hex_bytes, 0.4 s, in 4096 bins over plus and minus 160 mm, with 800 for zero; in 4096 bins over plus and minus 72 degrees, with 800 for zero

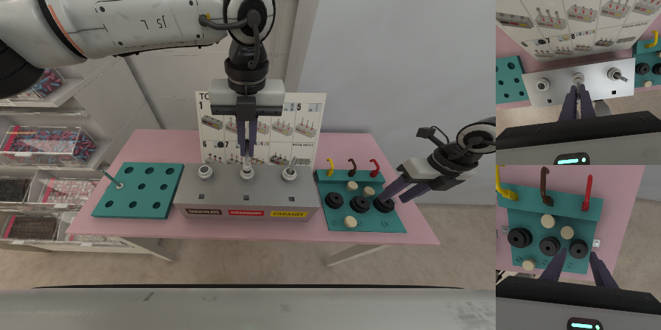R 457 472 238, 0 100 0, 100 0 -3, 56. L -2 304 284, 0 100 0, 100 0 -3, 9. Base. Head 0 52. Camera 516, 0 79 61, 100 0 0

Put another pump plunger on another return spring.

8008008008008008009067FE8018B6800800800FFF800800800800800
